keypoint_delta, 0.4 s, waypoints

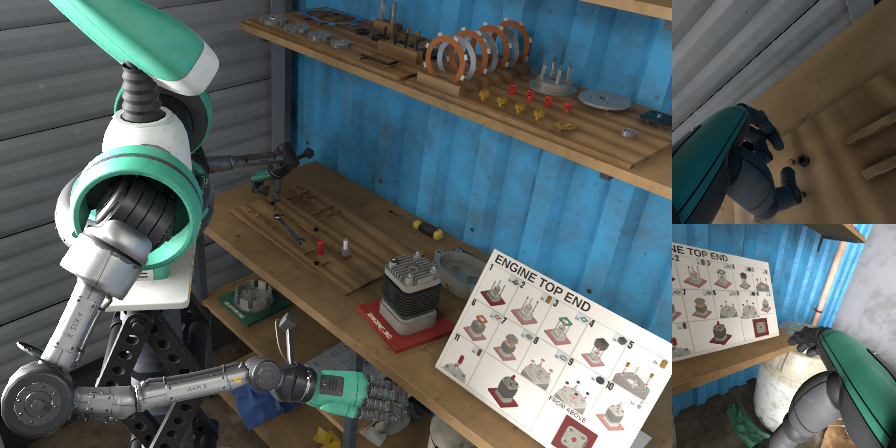R 97 872 824, 47 81 35, 88 -39 -27, 96, tips 15 -21 118, 21 115 119, 4 116 120, -12 116 116, -28 111 97. L -166 1005 1780, -1 100 0, 69 1 -72, 11, tips 18 -28 107, 18 -66 108, 6 -44 74, -10 -40 66, -21 -39 60. Base. Camera 1038, 2 52 85, 100 -5 0

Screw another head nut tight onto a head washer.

R500500500505499499497502501t500500500i500500500m500500499r500500500l500502499 L508526507t500500500m500500500r500500500l500500500 B500500500
